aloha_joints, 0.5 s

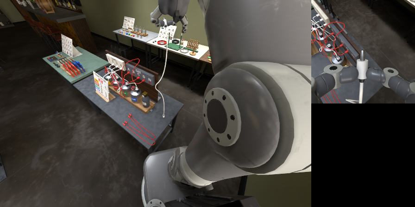R joints 27 -8 19 82 -11 71 62, 617 -27 1583, 71 0 -71, 0 -100 0, 10, tips 0 -19 158, 30 94 176, 0 14 160, -30 94 176. Torso joints 864. Base. Camera 15 142 1729, 62 -12 -77, -19 -98 0
[0.470, -0.132, 0.336, 1.434, -0.197, 1.236, 1.088, 0.07, 0.000, -0.019, 0.158, 0.030, 0.094, 0.176, 0.000, 0.014, 0.160, -0.030, 0.094, 0.176, 0.864, 0.000, 0.000, 0.000]

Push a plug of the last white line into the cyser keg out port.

[0.470, -0.131, 0.336, 1.433, -0.198, 1.238, 1.088, 0.00, 0.000, -0.012, 0.155, 0.030, 0.094, 0.176, 0.000, 0.002, 0.153, -0.030, 0.094, 0.176, 0.864, 0.000, 0.000, 0.000]
